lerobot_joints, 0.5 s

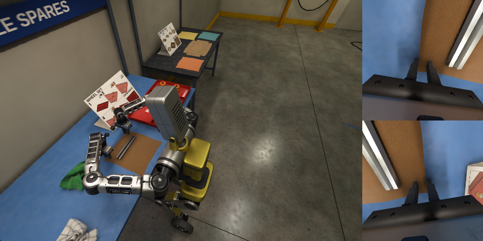R joints 97 24 -99 80 -83 85 -35, 510 -103 13, 0 0 -100, 100 0 0, 22. L joints 97 26 -100 81 -83 84 -36, 511 117 13, 1 0 -100, -100 0 -1, 22. Torso joints 310. Base. Camera -161 475 1005, 25 -63 -74, -93 -37 0
{"right_j1.pos": 96.7, "right_j2.pos": 24.1, "right_j3.pos": -98.8, "right_j4.pos": 79.6, "right_j5.pos": -82.9, "right_j6.pos": 85.1, "right_j7.pos": -35.2, "right_grip.pos": 20, "left_j1.pos": 97.5, "left_j2.pos": 26.4, "left_j3.pos": -99.9, "left_j4.pos": 81.0, "left_j5.pos": -82.5, "left_j6.pos": 84.2, "left_j7.pos": -36.1, "left_grip.pos": 20, "t1.pos": 309.9, "forward.pos": 0.0, "left.pos": 0.0, "turn_left.pos": 0.0}

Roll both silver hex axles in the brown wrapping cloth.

{"right_j1.pos": 96.5, "right_j2.pos": 24.8, "right_j3.pos": -98.9, "right_j4.pos": 81.1, "right_j5.pos": -83.2, "right_j6.pos": 84.6, "right_j7.pos": -34.3, "right_grip.pos": 11, "left_j1.pos": 97.3, "left_j2.pos": 27.0, "left_j3.pos": -100.1, "left_j4.pos": 82.3, "left_j5.pos": -82.7, "left_j6.pos": 83.9, "left_j7.pos": -35.4, "left_grip.pos": 11, "t1.pos": 309.6, "forward.pos": 0.0, "left.pos": 0.0, "turn_left.pos": 0.0}
